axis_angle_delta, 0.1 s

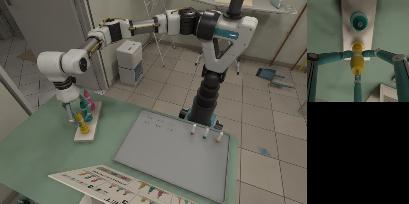R 679 -415 98, 4 5 -100, -11 99 4, 21, tips 0 -18 198, 14 8 199, -15 8 199. Base. Camera 912 95 704, -60 -35 -72, -51 86 1

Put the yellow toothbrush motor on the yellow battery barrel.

position: 0.1 0.1 -0.6; rotation: -0.60 0.80 0.01 2.5; gripper: 0.6; thumb: 0.0 2.3 -0.8; index: -3.0 -1.6 -1.4; middle: 2.9 -1.8 -1.5
base: 0.0 0.0 0.0
